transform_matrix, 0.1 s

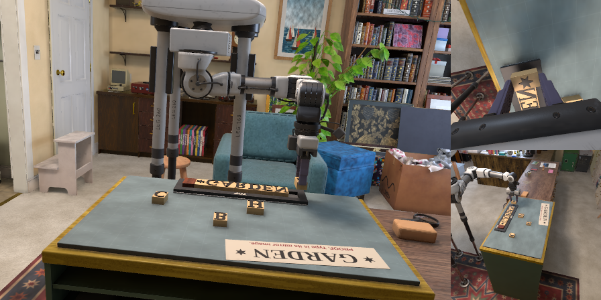R 560 346 833, 1 1 -100, 100 1 1, 45. Base. Camera 1524 185 1137, -97 -5 -25, -7 99 8
matrix: -0.013 1.000 0.014 0.560 1.000 0.013 0.013 0.346 0.013 0.014 -1.000 0.833; gripper: 0.045
base: 0.000 0.000 0.000

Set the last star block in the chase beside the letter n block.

matrix: -0.002 1.000 0.010 0.551 1.000 0.002 0.005 0.333 0.005 0.010 -1.000 0.824; gripper: 0.041
